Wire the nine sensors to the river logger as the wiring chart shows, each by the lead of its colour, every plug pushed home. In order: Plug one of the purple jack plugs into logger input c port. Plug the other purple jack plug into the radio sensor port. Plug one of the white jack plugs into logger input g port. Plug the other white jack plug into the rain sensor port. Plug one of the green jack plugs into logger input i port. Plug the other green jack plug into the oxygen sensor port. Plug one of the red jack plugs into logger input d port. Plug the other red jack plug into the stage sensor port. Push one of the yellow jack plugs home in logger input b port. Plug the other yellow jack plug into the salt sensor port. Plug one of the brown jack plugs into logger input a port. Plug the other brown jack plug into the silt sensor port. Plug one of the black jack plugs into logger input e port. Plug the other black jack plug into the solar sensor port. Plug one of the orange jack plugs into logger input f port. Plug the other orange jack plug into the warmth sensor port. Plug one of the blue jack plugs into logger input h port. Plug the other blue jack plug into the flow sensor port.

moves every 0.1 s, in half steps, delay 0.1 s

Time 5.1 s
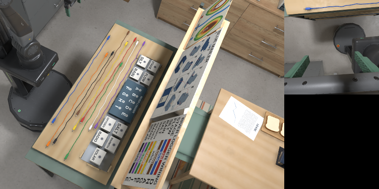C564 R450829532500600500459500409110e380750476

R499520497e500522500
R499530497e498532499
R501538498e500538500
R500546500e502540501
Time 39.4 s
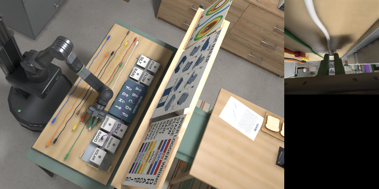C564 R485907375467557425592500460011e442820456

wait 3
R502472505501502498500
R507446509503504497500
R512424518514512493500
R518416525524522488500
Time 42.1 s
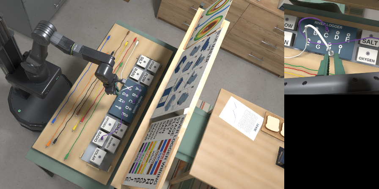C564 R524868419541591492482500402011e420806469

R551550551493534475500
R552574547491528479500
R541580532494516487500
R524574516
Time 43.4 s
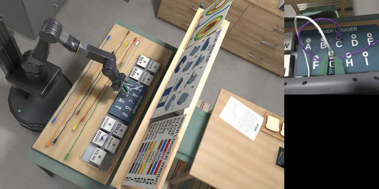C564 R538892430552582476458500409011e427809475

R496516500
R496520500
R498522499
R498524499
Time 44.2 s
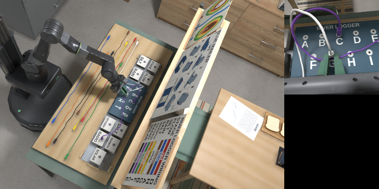C564 R538898431554580475458500409011e430810474

R498508499
R498498499
R498496499
hold
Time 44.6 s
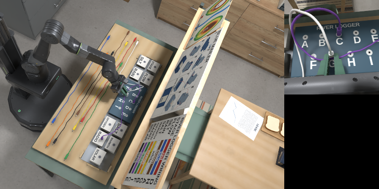C564 R538898431552582476458500409011e429810474

hold
R497496501500500500519
hold
hold
hold
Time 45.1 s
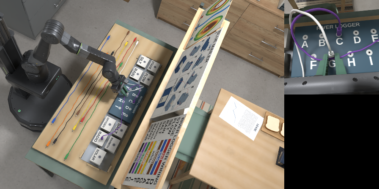C564 R538898431552582476458500409025e430810474

R490488503
R477466508
R465438523500502500500
R458416539501508503500
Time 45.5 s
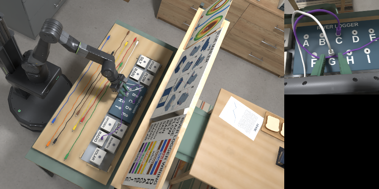C564 R536895431552582476458500409030e426808475

R469414556504516510506
R492428572511528520500
R513450581516538524511
R517470580518540525500
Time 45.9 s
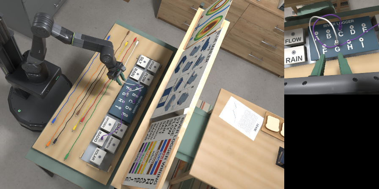C564 R530877443542587474447500415035e418805480

R516482578521540523505
R517488576525540523500
R518494574527540524505
R518498574528538522500
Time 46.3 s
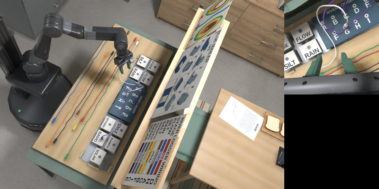C564 R534872461519596479423501436046e431810484

R516500573531538519504
R516502571533538515500
R515504569535536514500
R516504567538534513500
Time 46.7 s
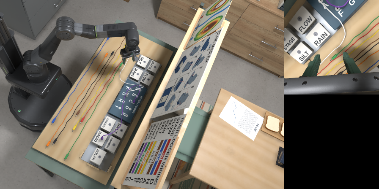C564 R538872477501600498408500461055e445818487

R515506564539534511500
R515510564538534507500
R516514562539534505500
R515516558542534504500
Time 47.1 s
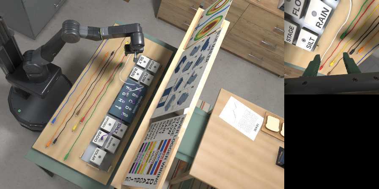C564 R542874492496596526401500486055e451822486

R514518555543534500500
R513520553543534496500
R513524553542532493500
R516530552542532493500
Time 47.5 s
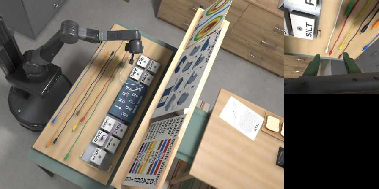C564 R545878504506584554401500511055e449820484

R516540556541530490500
R519554566538530487500
R517558565530524490500
R513554553515512495500
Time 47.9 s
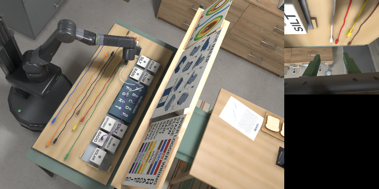C564 R549887518526563573406500533055e445818483

R508538533505504498500
R501518513
hold
hold
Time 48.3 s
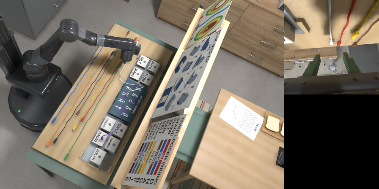C564 R551895526531558576408500538055e448820486

R498498499
R500504504500502500468
R504512517
R510526530
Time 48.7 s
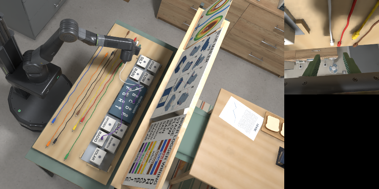C564 R552896527532558575408500539055e448820486

R515538543
R516538541
R510530530
R504520517
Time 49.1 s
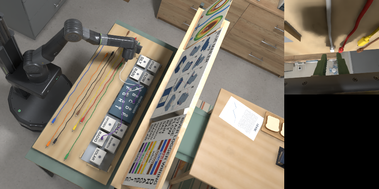C564 R555904535532558575408500539023e453824490

R503514510
R500506504
R499502502
hold
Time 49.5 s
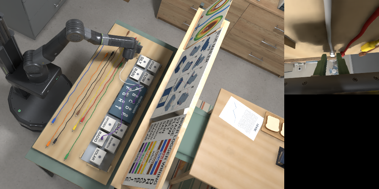C564 R556907537532558575408500539023e455826491

R498498499500500500477
hold
hold
hold
hold
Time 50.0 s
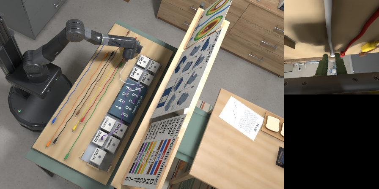C564 R556907537532558575408500539011e456826491

hold
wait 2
R496472494
R496442488496496500500
R496422479483486506500
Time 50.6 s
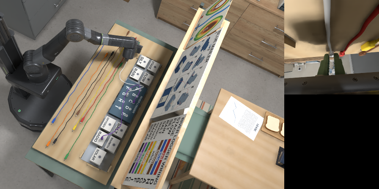C564 R556905537532558575408499539011e455826491

R495418474468476511500
R492432473461470510500
R485446472459468510500
R474454468458468507500
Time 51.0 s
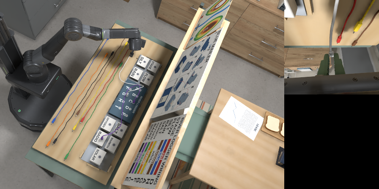C564 R555889532516574566403500524011e454825492

R462456465457468504500
R457458463458466502500
R457462457460466499500
R465466453460466497500
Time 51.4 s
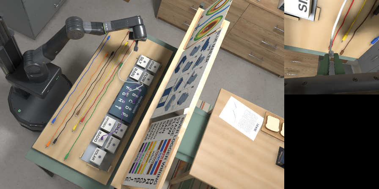C564 R548879524500591541400500499011e455826496

R473466450459464494500
R482470448460464492500
R490474444463464489500
R500478442464462488500
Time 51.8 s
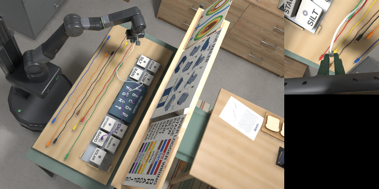C564 R543872513497599511404501473011e452825499

R509482441466462484500
R521488442466460482500
R532492442469460481500
R537498441472460478500
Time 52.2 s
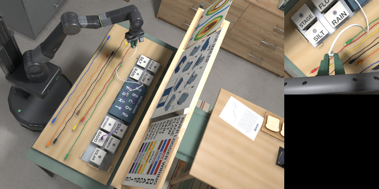C564 R545868501509599486416500446011e449822500

R532502437475458477500
R520508435478458474500
R510520433481458473500
R505542429483460474500
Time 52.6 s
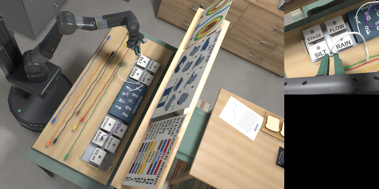C564 R552869487531591474436500423011e442817496

R505566429487464478500
R506580447493478486500
R505580467
R504562484499498497500
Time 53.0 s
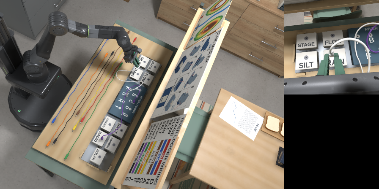C564 R554882473551582476457500410011e435812489

R500538494
R499516497
R498504499
hold
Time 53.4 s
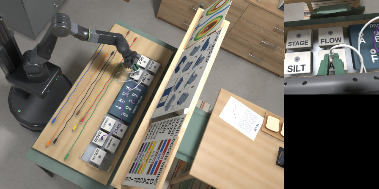C564 R555892471552582476458500409011e438814489

hold
hold
hold
hold
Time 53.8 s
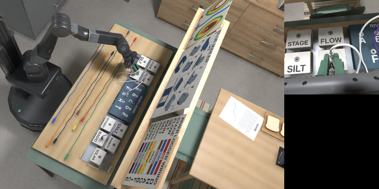C564 R555892471552582476458500409011e438814489

hold
hold
hold
hold
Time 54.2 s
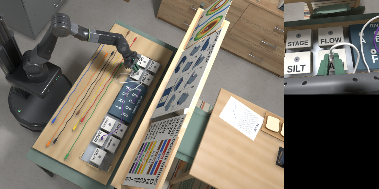C564 R555892471552582476458500409011e438814489

hold
hold
hold
R496502499
R496508499
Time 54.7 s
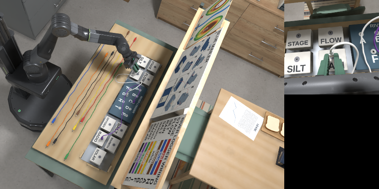C564 R555892471552582476458500409011e438814489

R496516499
R496520500
R496522500
R496524499
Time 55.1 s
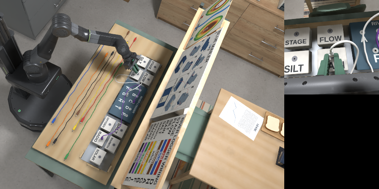C564 R555895471552582476458500409011e439814489

R498530499
R498532499
hold
R496518499
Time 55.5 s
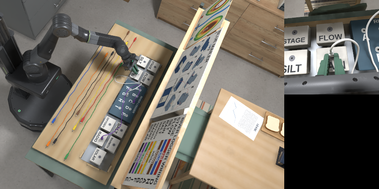C564 R555898471554580475458500409011e440815489

R496508499
R496498499
R496496499
hold
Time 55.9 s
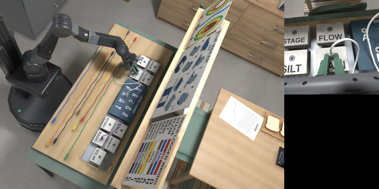C564 R555898471553581476458500409011e439815489

hold
R496496499500500500519
hold
hold
hold
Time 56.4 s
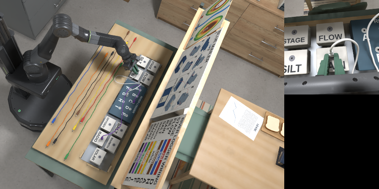C564 R555898471552582476458500409011e440815489

hold
hold
R492488503
R479468509
R464444515503506503500
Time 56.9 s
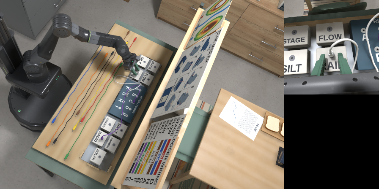C564 R554897471552582476458500409030e439814489

R451426519505514509500
R454428518509526515500
R468444511513536520500
R480460507516540524500
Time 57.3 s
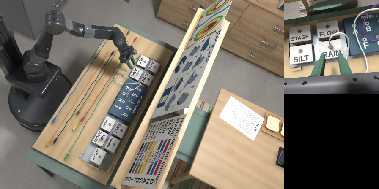C564 R546883475545586474448501415030e431810490

R483466504518542525500
R481468503521542522500
R477472504524542521500
R472478506525540519500
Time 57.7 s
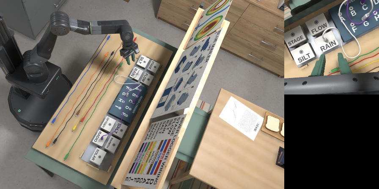C564 R542875476521595477424501435030e437813491

R470486505527540518500
R468494504530540516500
R467500506532538513500
R467504506532536511500
